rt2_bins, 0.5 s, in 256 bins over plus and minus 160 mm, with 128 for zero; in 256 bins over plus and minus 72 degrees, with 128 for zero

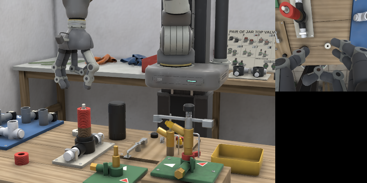R 467 -224 200, 12 2 -99, -16 -99 -4, 60, tips 0 -43 176, 30 32 178, 0 40 178, -30 -25 119. Camera 1680 459 456, -91 -35 -21, -36 93 -1

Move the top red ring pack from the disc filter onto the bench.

0 184 170 134 124 100 149 155 128 128 128 128 128 128 128 128 128 128 128 128
